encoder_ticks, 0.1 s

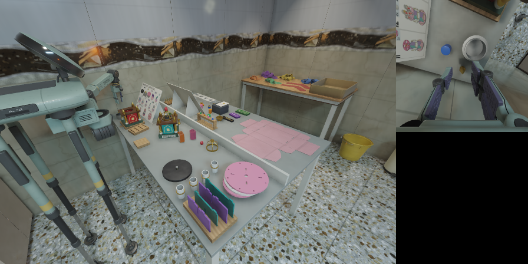R joints -96 107 84 56 83 104 109, 471 599 156, -4 7 -100, -94 -33 1, 39. Torso joints 575. Base. Camera 179 -1041 663, 50 70 -51, 80 -60 -4
956,3269,3001,2689,2996,3229,3288,39,575,0,0,2048

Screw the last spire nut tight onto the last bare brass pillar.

983,3246,3036,2593,3037,3192,3299,39,575,0,0,2048
